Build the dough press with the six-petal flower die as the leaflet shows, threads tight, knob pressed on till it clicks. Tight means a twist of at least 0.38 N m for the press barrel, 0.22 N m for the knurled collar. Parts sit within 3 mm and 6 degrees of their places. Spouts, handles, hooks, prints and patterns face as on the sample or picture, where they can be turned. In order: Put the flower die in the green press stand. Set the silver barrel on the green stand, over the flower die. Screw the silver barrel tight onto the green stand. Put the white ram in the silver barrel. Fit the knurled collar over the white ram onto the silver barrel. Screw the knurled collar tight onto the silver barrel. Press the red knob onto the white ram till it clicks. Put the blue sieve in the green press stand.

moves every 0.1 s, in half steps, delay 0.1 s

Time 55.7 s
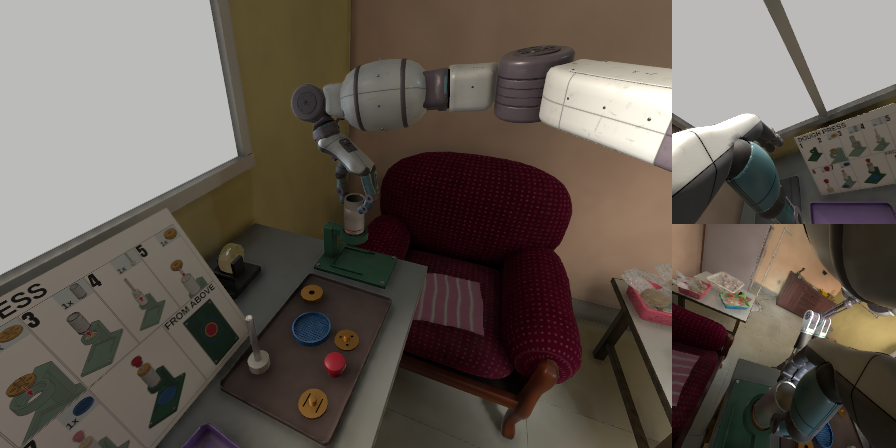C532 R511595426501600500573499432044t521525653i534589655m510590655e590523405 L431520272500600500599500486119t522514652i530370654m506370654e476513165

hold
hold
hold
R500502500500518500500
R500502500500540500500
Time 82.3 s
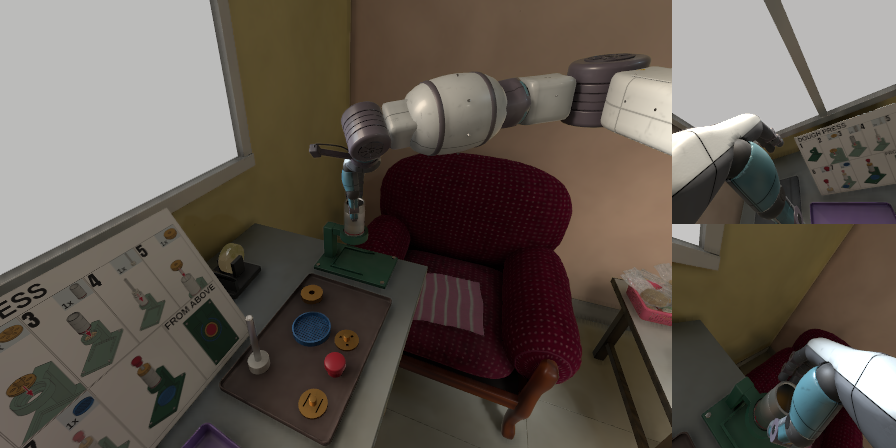C532 R511598426501600500497500600063t521516653i534599655m509601654e624526406 L431520272500600500599500486119t522514652i530370654m506370654e476514166

R504500500499394502500
R502498501499402502500e584504480
R500498500498410503500
R499500502498420503500
R502504501498426503500e524484492
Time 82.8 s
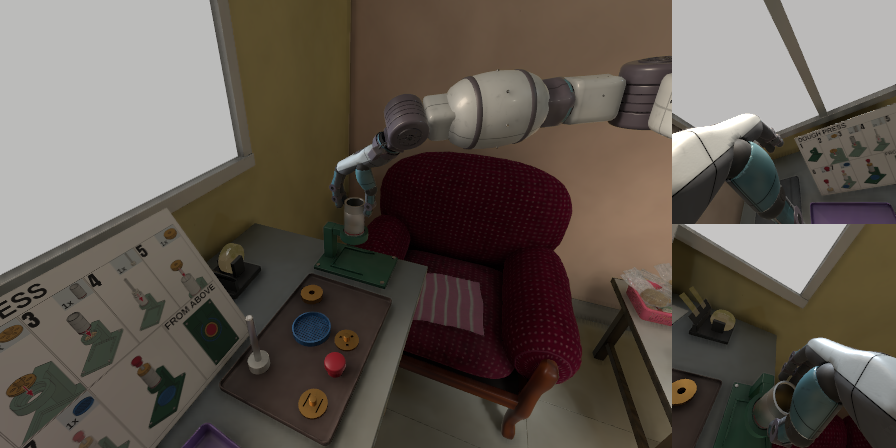C532 R511598426502600500422501563063t521516653i534599655m509600654e645527401 L431520272500600500599500486119t522514652i530370654m506370654e476513165

R500500500498430503500
R500498500499432502500
R499498502499434502500
R499500502499434502500
R498500499497432501500
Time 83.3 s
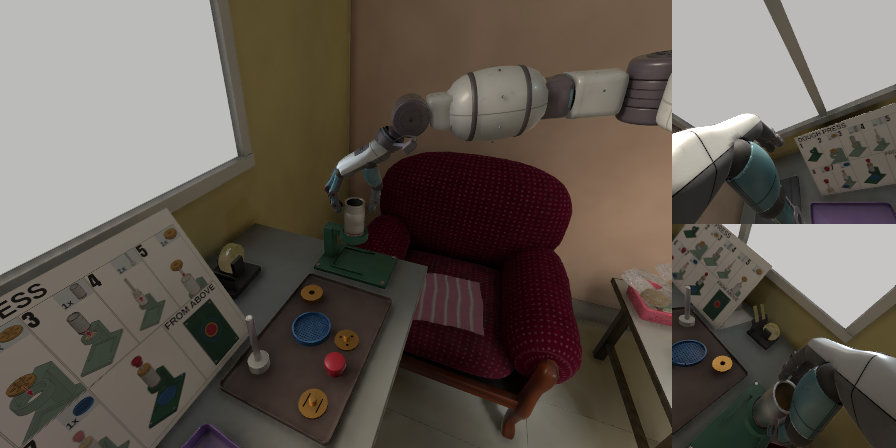C532 R512598426501600501400500509063t521516653i534599655m509600654e647525401 L431520272500600500599500486119t522514652i530370654m506370654e476514166

R498500499497430501500
R498500499497428501500
R498502499498418499500
R498500499498408499500
R498500499498400499500
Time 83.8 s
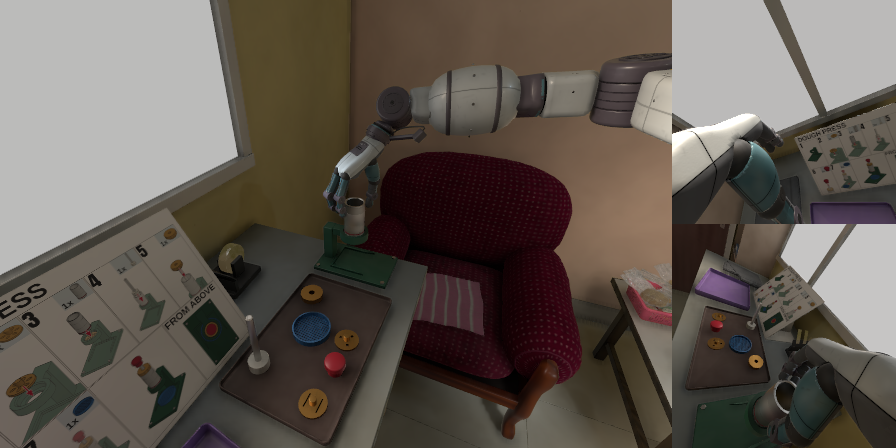C532 R512598426500600501415500447063t521516653i534599655m509600654e637526403 L431520272500600500599500486119t522514652i530370654m506370654e476514166

R498500499498394499500
R497500498499390497500
R497500498499388497500
R497500498500390496500e382498499
R498502499502394497500
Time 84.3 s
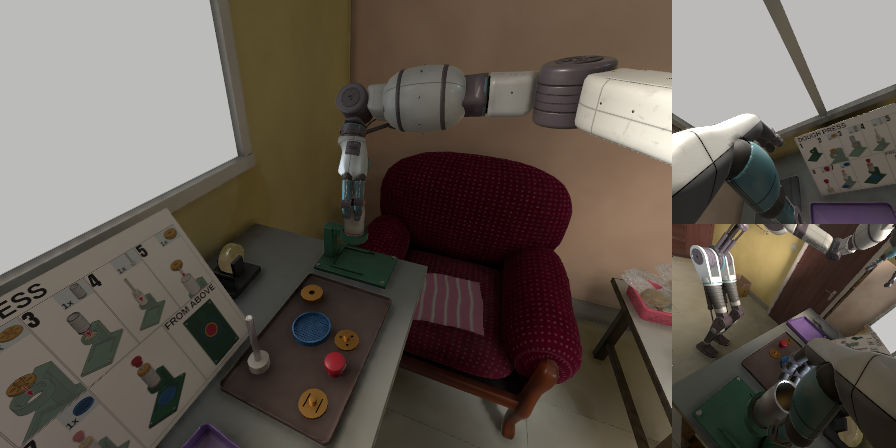C532 R512598426498600500491499400063t521516653i534599655m509600654e611527407 L431520273500600500599500486119t522514652i530370654m506370654e476514166

R498498499502408497500t500504500i499497500m500497500e416488494
R501500498500428496500t500508500i499493500m500493500
R501498498500454496500t500511500i500490500m500490500
Rt500511500i500489500m500489500
R500500500501498498500t500506500i500489500m500489500
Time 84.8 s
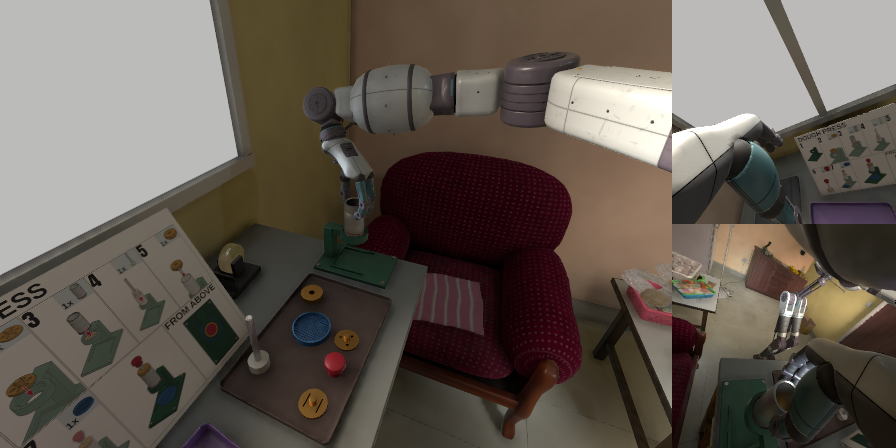C532 R511598426500600499551500414048t521523653i534592655m509592655e594526406 L431520272500600500599500486119t522514652i530370654m506370654e476513166

Rt501510498i499494498m500497498
R500500500500510500500t502524494i498489497m499491496
R499502502500520500500t504538489i498483495m499485494
R499500502500538500500
R500498500500558500500t504537489i498479495m500482494
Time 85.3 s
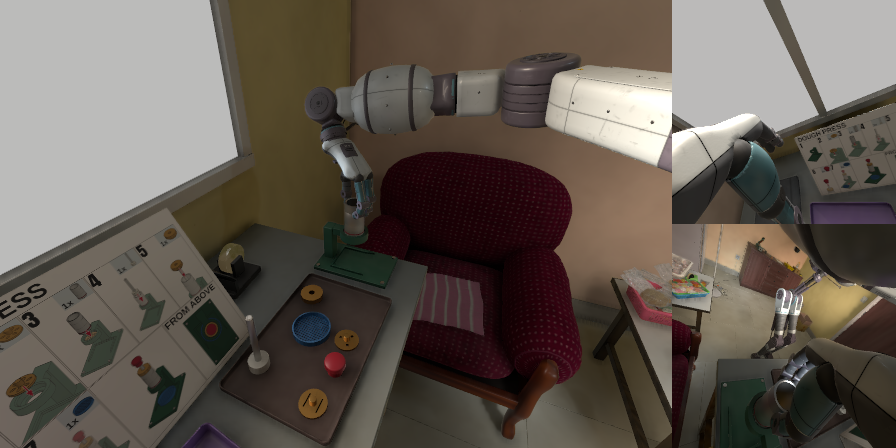C532 R511598426500600500543500410043t521526653i534590655m509589654e594526406 L431520273500600500599500486119t522514652i530370654m506370654e476514166

R500498500500578500500
R502498501499596502500
R502498501499608502500
R502498501499614502500
R502498501499614502500e625502489
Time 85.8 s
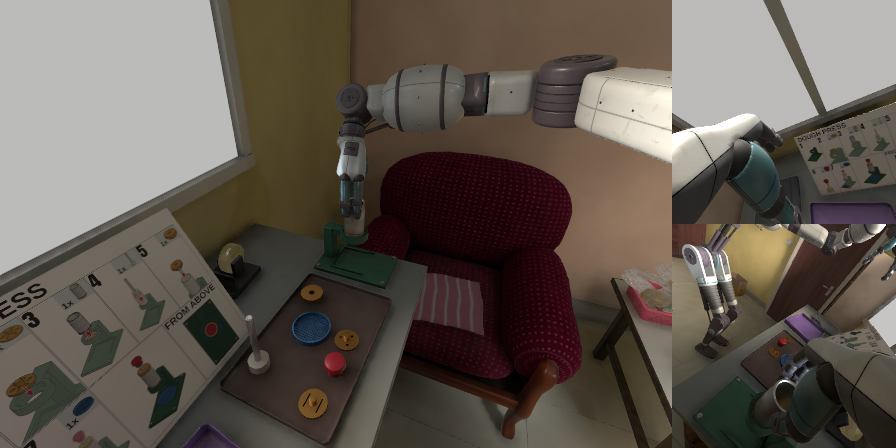C532 R511598426502600500459501409043t521526653i535589655m509589654e616527406 L431520273500600500599500486119t522514652i530370654m506370654e476514165

R502498501501610503500
R501498498500602504500e612508481 Le500502500
R500498500500592504500
R500498500500584504500
R500498500501578503500
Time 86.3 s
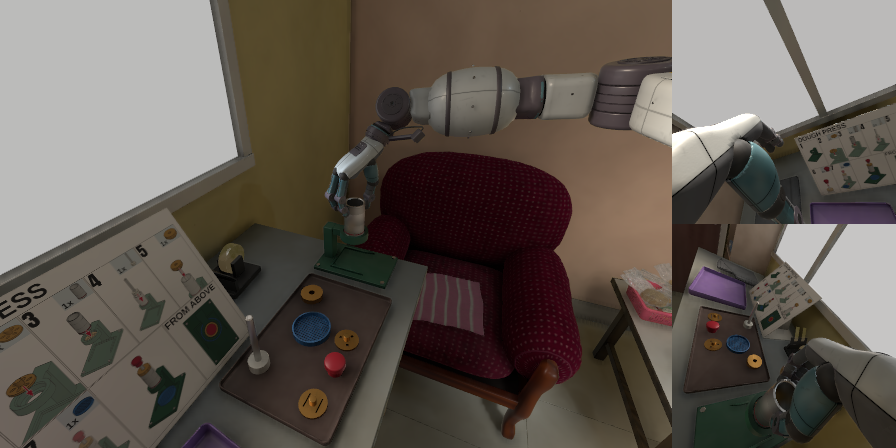C532 R512599426501600500407501464043t522525653i535589655m509589654e637527403 L431520273500600500599500486119t522514652i530370654m506370654e476514166

R500498500502572501500e546494487
R500498500502568501500
R500498500502566501500
R500498500500566500500
R498498499500566500500e506504499
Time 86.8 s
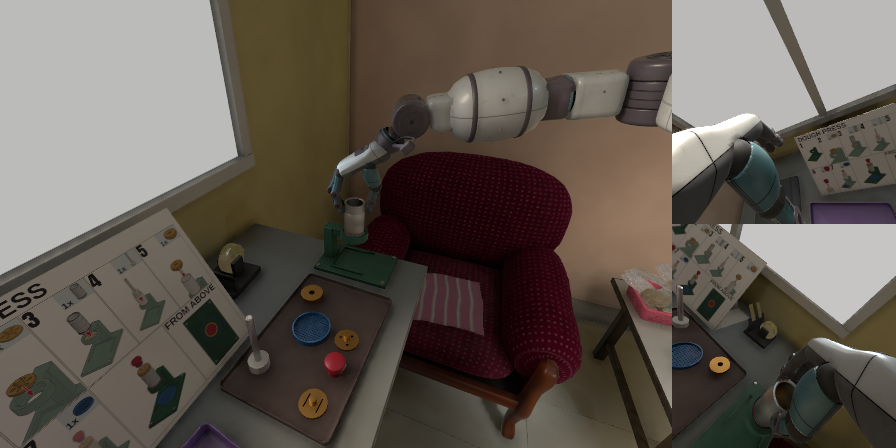C532 R512599426501600500403501524043t522525653i535589655m509589654e647525401 L431520272500600500599500486119t522514652i530370654m506370654e476514166

R498498499501568503500
R498498499502572501500
R497498501500578500500e465508511
R497498501500584500500
R497498501502584501500
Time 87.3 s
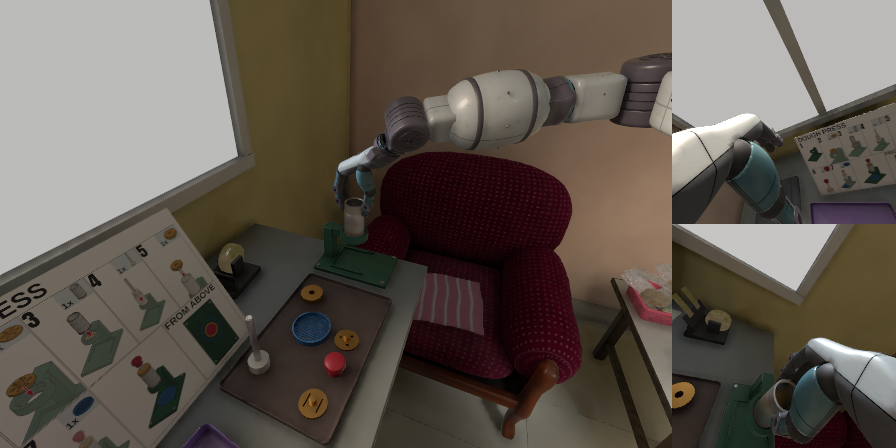C532 R512599426500600499436501577043t520525653i535589655m509589654e645526401 L431520272500600500599500486119t522514652i530370654m506370654e476514166

R497498501501580498500
R499498502501564498500t511538489i496482495
R502498501501544498500
R503498502501524498500t517538489
R502498501499512497500t518538489
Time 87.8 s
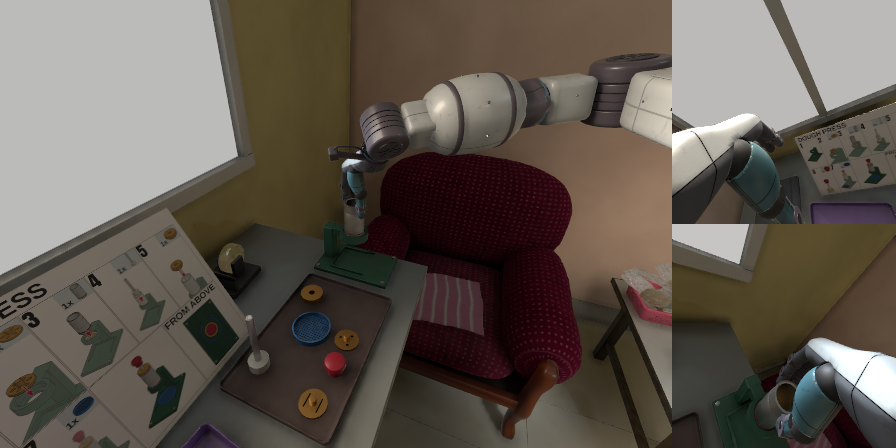C532 R511599426499600500483500599042t512526652i535587654m510589654e632526405 L431520272500600500599500486119t522514652i530370654m506370654e476514166

hold
Rt520538489m498482494
hold
R502498501499510497500t520539488i496482495
R502498501499520497500
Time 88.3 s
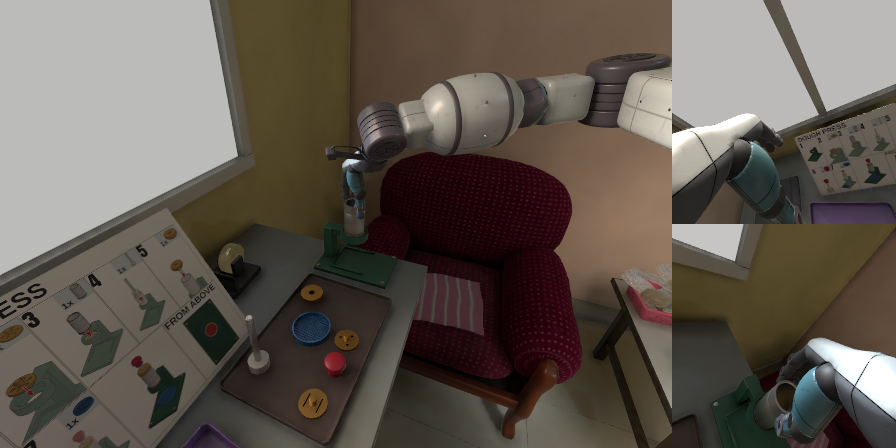C532 R511599426500600500484500599042t514525652i535587655m509589654e632526405 L431520272500600500599500486119t522514652i530370654m506370654e476514166

R500498500500532500500t520539488
R498498499500548500500
R498498499498552499500
R496498500498546499500t521539488i496481495
R496498500499532497500
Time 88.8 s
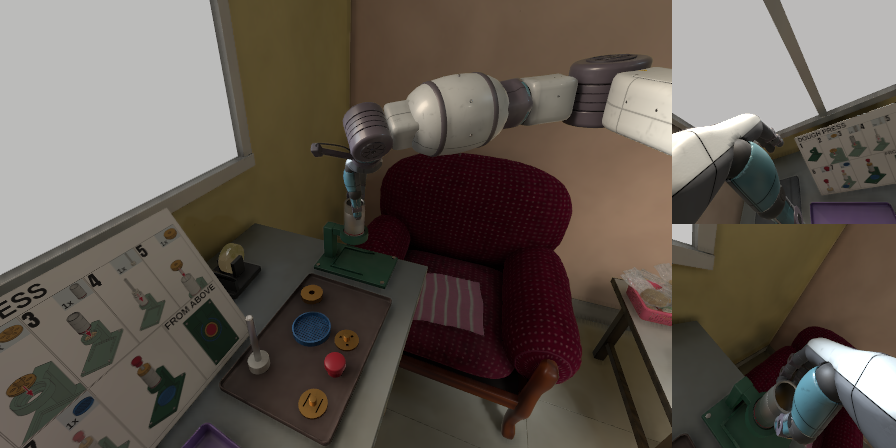C532 R512598426499600500513500599042t514525652i535588655m508588654e624527406 L431520273500600500599500486119t522514652i530370654m506370654e476514166

Rt523540488
hold
R497498501500508500500t525540487
hold
hold
